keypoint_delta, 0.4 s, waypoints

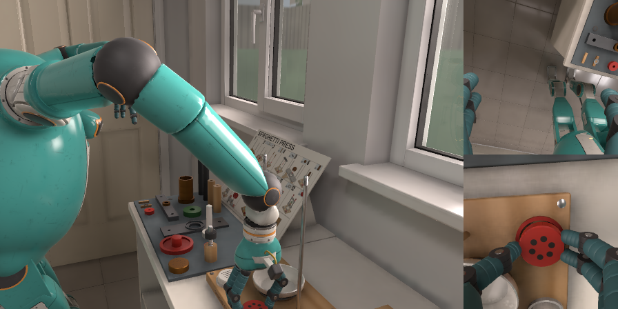R 50 473 627, -2 100 0, -92 -2 -39, 40, tips 0 -29 145, 12 29 147, -12 28 146. L -374 234 1345, 0 100 0, 57 0 -82, 126, tips 0 75 145, 12 -74 147, -12 -74 147. Base. Camera 521, 0 27 96, 100 -1 0

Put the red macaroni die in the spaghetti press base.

R500509501488499494515500505t500513497i500489498m500491497 L500501500 B499500500
